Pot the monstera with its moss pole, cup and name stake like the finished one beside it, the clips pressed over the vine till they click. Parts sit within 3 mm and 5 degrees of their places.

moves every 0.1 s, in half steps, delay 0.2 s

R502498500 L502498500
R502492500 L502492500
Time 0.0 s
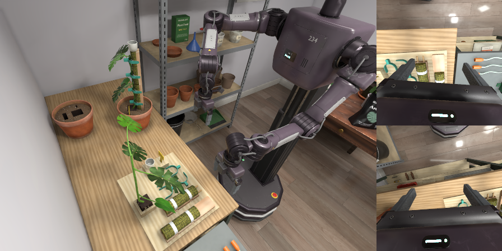C543 R533670450500600500547500412110e541574518 L553678362500600500547500412110e633632402

R502478500e499482496 L504478501e495478495
R502462500e499466496 L504464501e497460495
R504454501e499458494 L503454503e495452495
R503456503e499460494 L504454501e495454495
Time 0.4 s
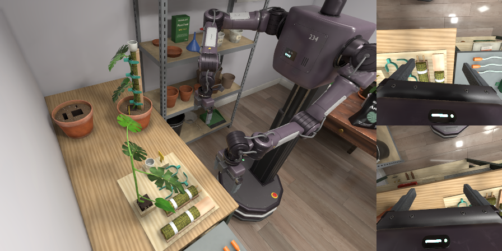C543 R533666450500600500547500412110e541569519 L553673362500600500547500412110e633628402

R502464500e499462494 L502462500e495456493
R502478500e499476494 L502478500e497468493
hold
hold
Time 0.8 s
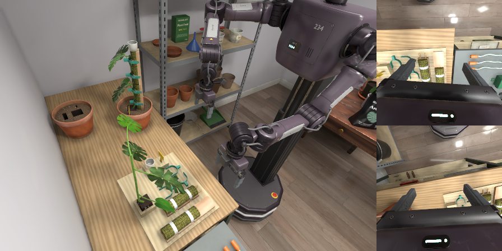C543 R533658450500600500547500412110e541561518 L553666362500600500547500412110e633620402

hold
hold
hold
L503502503
L509518508500498500500
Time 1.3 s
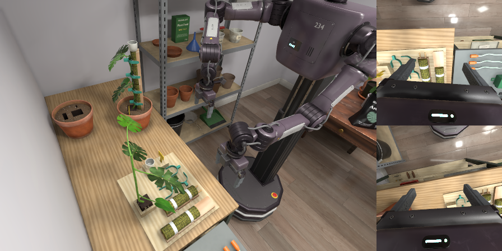C543 R533658450500600500547500412110e541562518 L553666362500600500547500412110e633620402

L521546517501492496500
L537576528499488494500
L554606544500484492500
L574630557500480492500
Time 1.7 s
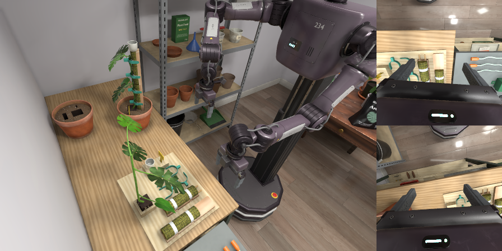C543 R533658450500600500547500412110e541562518 L555671364502600500550500413110e635621402

L597646570500478490500
L621656583501476488500
L644658592499476487500e585518516
L661650598497478487500e587512515
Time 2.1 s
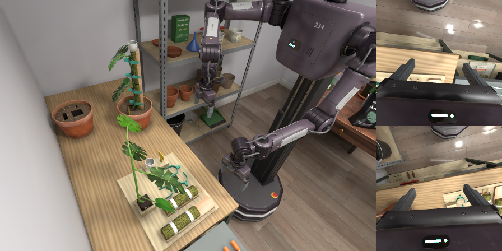C543 R533658450500600500547500412110e541562518 L574704379510599501563494423110e654628408

L675634601499480487500e588506519
L677614601501480488500e583502522
L670590596500484490500e575496520
L656566585500488492500e566492518
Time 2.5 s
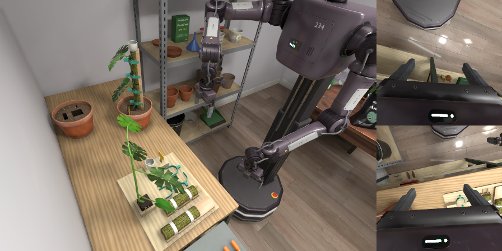C543 R533658450500600500547500412110e541561518 L605733398519598502573487433110e670630411

L630546569499490494500e552490515
L597530552499492494500e537492510
L557514531
L524504511500498498500
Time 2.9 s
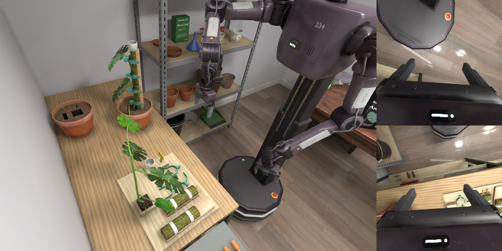C543 R533658450500600500547500412110e541561518 L640749418526597504579481442110e686628415

L505500503
hold
hold
hold
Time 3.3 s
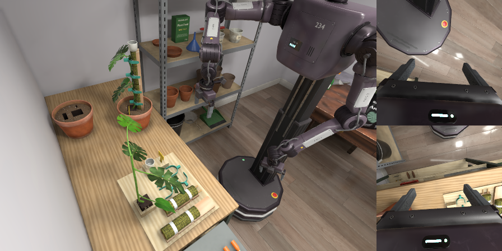C543 R533658450500600500547500412110e541562518 L647751422528596505580480444110e689628416

B500498503
B500495509
B500491516
B500486523
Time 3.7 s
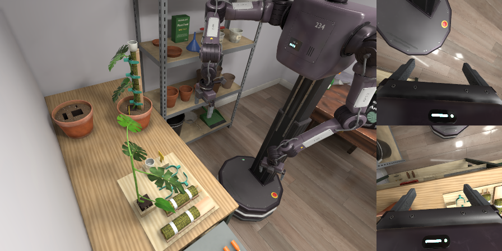C543 R533658449500600500548500412110e540562518 L648751422527596505581480444110e689628417

B501482531
B501479538
B501475544
B501471549
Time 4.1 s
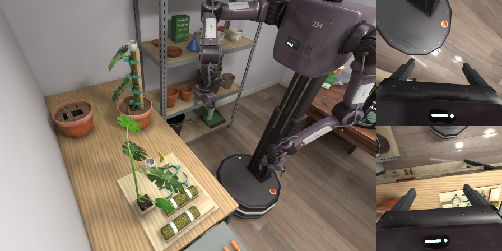C543 R532658445500600500555500416110e535562515 L648751427527596507585480451110e690628423

B502468555
B502466560
B502463565
B503460570
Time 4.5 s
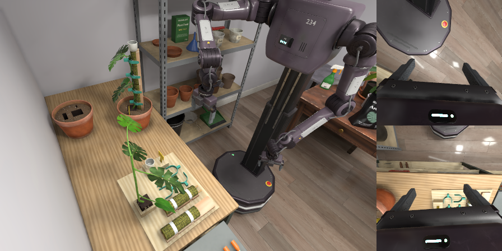C543 R532658436500600500569500428110e520562503 L649751439525596512592480467110e690628445

B503458573
B503457576
B503456578
B504454580
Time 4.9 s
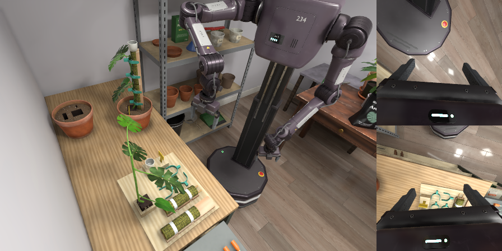C543 R533658425500600500582500443110e510562491 L647751452522596517597480486110e687628462

B504453581
B504453582
B504454581
B504455580
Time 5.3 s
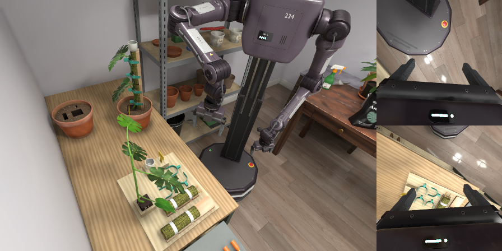C543 R537658412500600500594500465110e499562471 L641751467518596522597480511110e678628486

B503455579
B503456576
B503458574
B503461570
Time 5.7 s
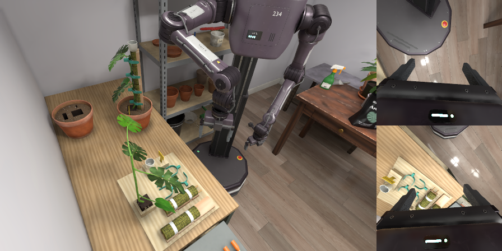C543 R544658401500600500599500489110e493562448 L632751479512596525592480534110e663628508

B502462566
B502465561
B502468557
B502471551
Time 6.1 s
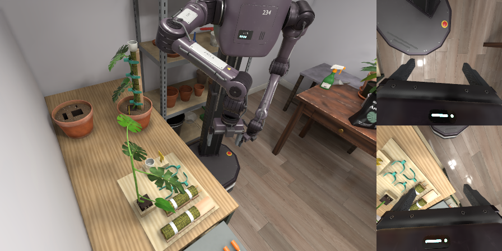C543 R554658392500600500599500513110e493562423 L621751489505596527581480555110e641628526

B501474544
B500478539
B500482532
B501486525
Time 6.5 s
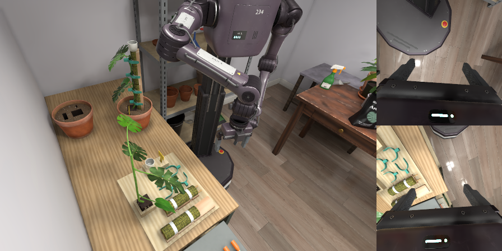C543 R560658389500600500597500526110e495562413 L613751493502596528573480565110e630628532

B501490518
B500494511
hold
hold
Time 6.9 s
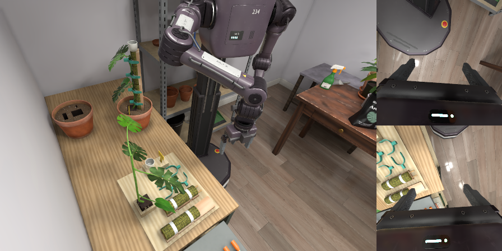C543 R563658387500600500595500533110e498562406 L609751495500596528568480570110e622628535

hold
hold
hold
hold
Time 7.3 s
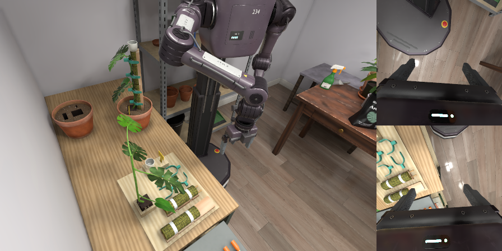C543 R564658387500600500594500533110e498562405 L609751495500596528568480570110e622628535

hold
hold
R497498503498500498460
R484494507495498493460
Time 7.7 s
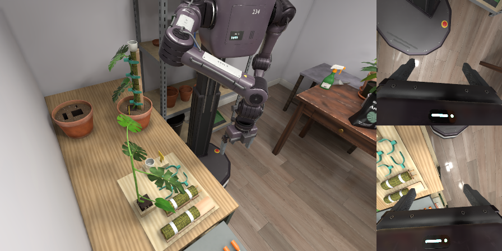C543 R564658387500600500594500533110e498562405 L609751495500596528568480570110e622628535

R469490510491498484460
R456484513487496477500
R447480517484494472460
R444476521482494470460
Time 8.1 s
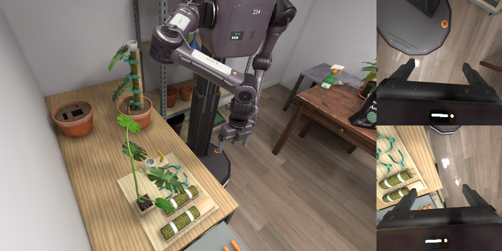C543 R559657388509600495594493534097e489561407 L610751495499596528568480570110e622628535

R444474521482492470466
R444470521482490472500
R442466520481490473500
R440462522479488475500
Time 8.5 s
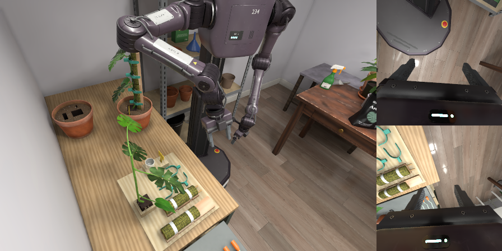C543 R547651392532593483588478542060e461561422 L609751495500596528568480570110e622628535

R438456522479486475500
R434452521476486477500
R432450522476484478500
R429446524476482480500e479482637
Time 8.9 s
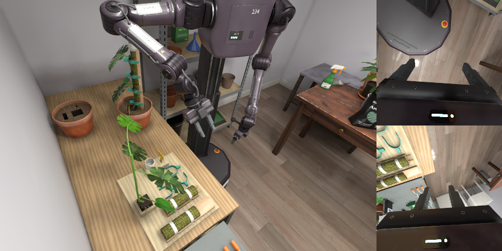C543 R533642396551582473578469554042e441557450 L609751495500596528568480570110e622628535

R428442523475482482500e493486629
R428440521476480487500e503482611
R424440521476478489500e513482591
R422440522475476491500e516484577
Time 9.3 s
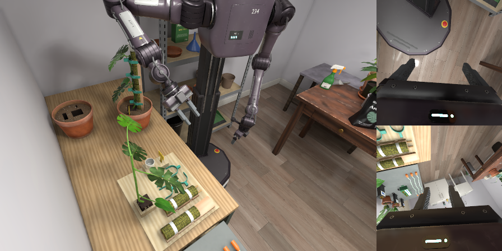C543 R517630401566567467565470570042e436553481 L609751495500596528568480570110e622628535

R420440522477476495500
R418442519478476497500
R417446517479474502500
R415452515479474504500
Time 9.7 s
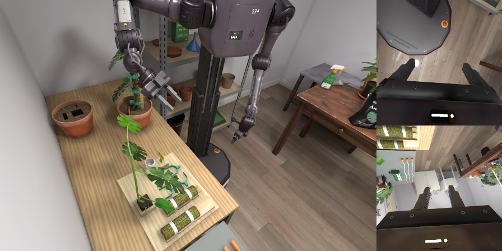C543 R496615405576557469547483586042e439547501 L609751495500596528568480570110e622628535

R413458514480472506500
R410468511483472513500
R410478509484472515500
R412490510488472518500
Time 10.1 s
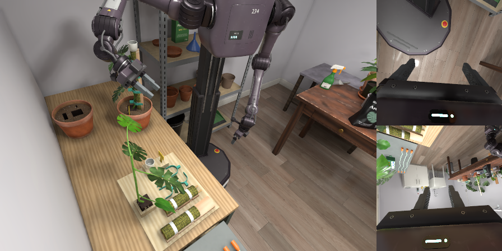C543 R478607408579556476531497595042e440540501 L609751495500596528568480570110e622628535

R410502509490472520500
R412514510491474521500
R414524510491474523500
R415534515493474525500
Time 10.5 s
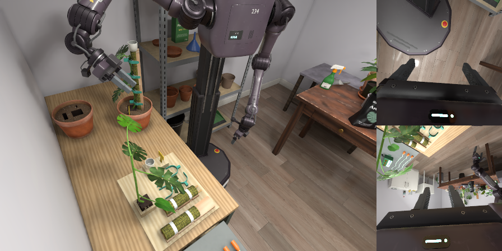C543 R457605409575565486510509599042e442526488 L609751495500596528568480570110e622628535

R414540518497476526500
R416548521497478526500
R417554523496478528500
R418558529496476528500
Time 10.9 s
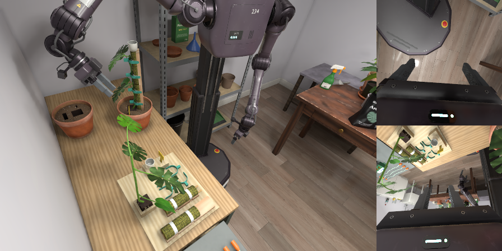C543 R435615412561579498486514598042e446519468 L609751495500596528568480570110e622628535

R419560534496476528500
R422564539498478528500
R424564541496478528500
R425564545496478528500
